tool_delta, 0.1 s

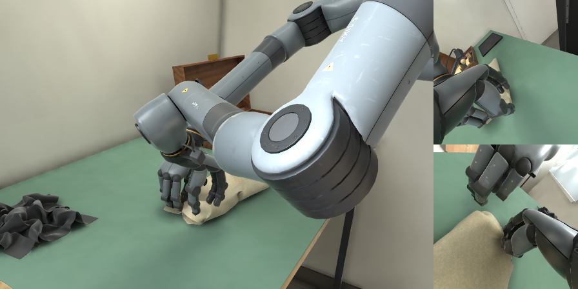R -66 430 775, 2 100 0, -54 1 -84, 0, tips 19 45 118, 25 62 122, 6 57 121, -13 41 62. L -9 380 684, 1 100 0, -65 1 -76, 36, tips 16 -20 124, 26 -73 124, 6 -73 125, -13 -40 67. Base. Camera 1224, 1 34 94, 100 -4 0

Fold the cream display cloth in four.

R500496502501500500500t501509497i499490498m500494499r500500498 L500500500t500500500i500500500m500500500r500500500
